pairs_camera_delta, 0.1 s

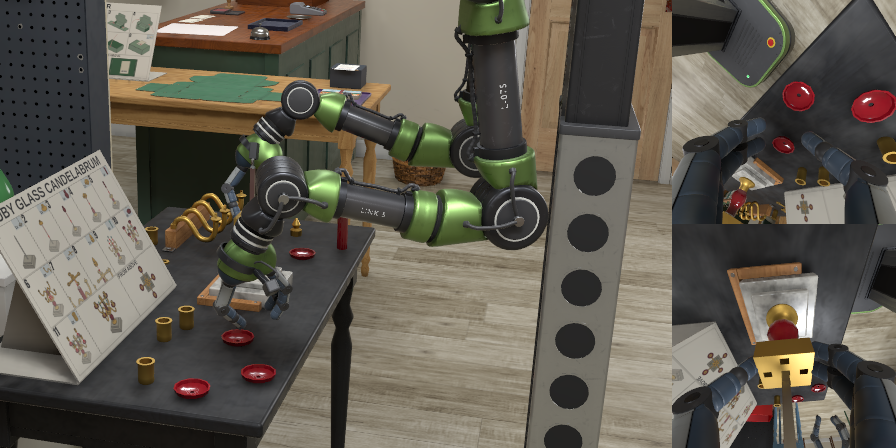R -156 -19 1904, -9 100 -2, 98 8 -19, 50, tips 0 -33 145, 12 34 146, -12 34 146. L -125 140 1568, 7 75 65, -88 36 -31, 37, tips 0 28 145, 12 -27 147, -12 -27 147. Base. Camera 1491, 3 -95 -32

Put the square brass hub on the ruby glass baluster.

R: position x=+0 y=+3 z=+2 rotation rx=+0.1 ry=+0.0 rz=+0.1 grip=-15 thumb thumb_x=+0 thumb_y=+24 thumb_z=-7 index index_x=+0 index_y=-22 index_z=-5 middle middle_x=+0 middle_y=-21 middle_z=-5 | L: position x=+0 y=+0 z=+0 grip=-1 thumb thumb_x=+0 thumb_y=-1 thumb_z=-1 index index_x=+0 index_y=+0 index_z=+0 middle middle_x=+0 middle_y=+0 middle_z=+0 | base forward=+0 left=+0 turn_left=+0.0
